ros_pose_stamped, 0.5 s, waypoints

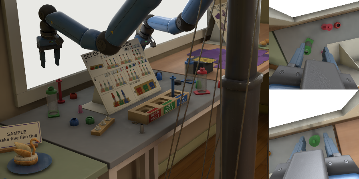R 707 -425 968, 50 -3 -87, -6 -100 0, 52. L 659 245 1078, 16 -7 -98, -39 -92 0, 52. Base. Camera -728 1406 1554, 59 -74 -33, -79 -61 -3
right_pose: {position: {x: 0.7071, y: -0.4252, z: 0.9680}, orientation: {x: 0.966, y: -0.027, z: 0.257, w: 0.006}}
right_gripper: {position: 0.0524}
left_pose: {position: {x: 0.6586, y: 0.2452, z: 1.0784}, orientation: {x: 0.977, y: -0.197, z: 0.085, w: 0.018}}
left_gripper: {position: 0.0522}
base: {forward: 0.0000, left: 0.0000, turn_left: 0.000}

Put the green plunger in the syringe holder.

right_pose: {position: {x: 0.7073, y: -0.4247, z: 0.9676}, orientation: {x: 0.966, y: -0.026, z: 0.256, w: 0.005}}
right_gripper: {position: 0.0002}
left_pose: {position: {x: 0.6587, y: 0.2453, z: 1.0783}, orientation: {x: 0.977, y: -0.197, z: 0.085, w: 0.018}}
base: {forward: 0.0001, left: 0.0001, turn_left: 0.000}
